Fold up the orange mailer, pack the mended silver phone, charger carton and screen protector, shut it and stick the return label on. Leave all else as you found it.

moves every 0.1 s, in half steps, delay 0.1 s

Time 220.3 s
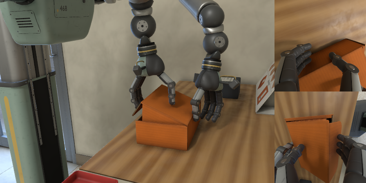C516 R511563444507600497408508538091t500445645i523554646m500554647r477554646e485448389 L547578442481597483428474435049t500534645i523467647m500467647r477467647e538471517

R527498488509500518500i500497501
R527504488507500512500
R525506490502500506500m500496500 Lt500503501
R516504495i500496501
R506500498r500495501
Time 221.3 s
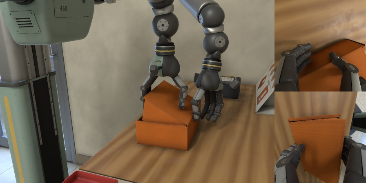C516 R516564441498600500407498538090t500445645i523553647m500553647r477553647e486450388 L547577442481597483428474435050t500534645i523467647m500467647r477467647e538471517

R477520509490500475500
R471512512493500476500
R465502514493500482500
R459496516495500488500i500498500r500498500e507492520
R459494518498500496500i500502500m500502500r500502500
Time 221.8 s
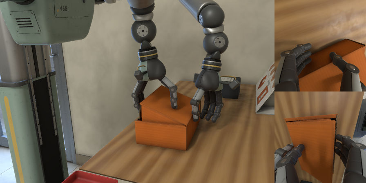C516 R509566444516599494409517537088t500444645i523550647m500550647r477550647e487450392 L547578442481597483428474436052t500537645i523467647m500467647r477467647e538471517

R467500514503500510500t500501500i500503500m500503500 Lt500499500
R479512509510500525500r500503500
R490522503516500539500t500504500i500502500 Lt500498500
R496520500518500539500
Rt500505500
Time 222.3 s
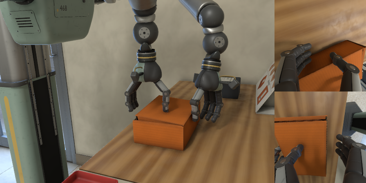C516 R504569446493600503408493538091t500443645i523553647m500552647r477552647e487454388 L547578442481597483428474436051t500536645i523467647m500467647r477467647e538471517

R496502500502500506500
Rt500505501
hold
R496500500t500506501 L504492502500498500500t500497500i500503500m500503500r500503500
R496492500 L514478503500496500500t500493500i500507500m500507500r500506500
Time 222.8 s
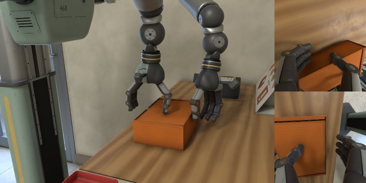C516 R504569447492600503408491538090t500444645i523553647m500552647r477552647e486455388 L547577443481597483428474435050t500535645i523468647m500467647r477467647e538471517

R498484500500502502500 L521458511500488500500t500490500i500510500m500510500r500510500
R500478500t500501500 L513436521500474500500t500488500i500511500m500511500r500511500
R498476500500502500500t500498500 L506428536498456500500t500493498i500503499m500503499r500504499
R498476500500502500500t500497500 L503436550496440500500t500499500i500501500m500501500r500501500
R502480498500502500500 L504450566494426498500t500498500i500502500m500502500r500502500
